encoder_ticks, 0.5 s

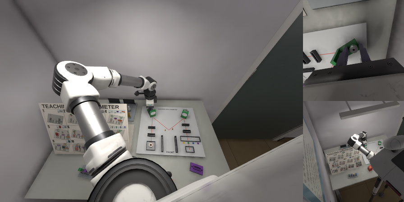R joints -22 111 120 104 75 57 -143, 698 -180 45, 0 0 -100, 95 -32 0, 33. Torso joints 684. Base. Head -20 48. Camera 244 -27 654, 63 -23 -74, -34 -94 0
1795,3306,3413,3234,2898,2699,416,33,684,0,0,2048,1821,2593

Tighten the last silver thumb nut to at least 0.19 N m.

1795,3306,3413,3234,2898,2699,416,14,684,0,0,2048,1820,2593
